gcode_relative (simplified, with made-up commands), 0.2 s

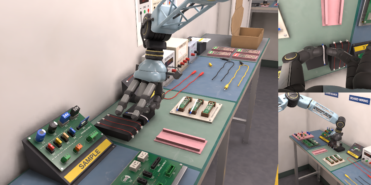R 879 -38 52, -2 30 -95, 7 95 30, 7, tips 0 -16 158, 30 123 158, 0 14 160, -30 124 157. Camera 477 637 507, 49 -75 -44, -85 -52 -5

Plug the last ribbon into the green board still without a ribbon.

G91 G1 X-2.2 Y3.2 Z-14.1 A0.0 B0.0 C0.0 S7.1
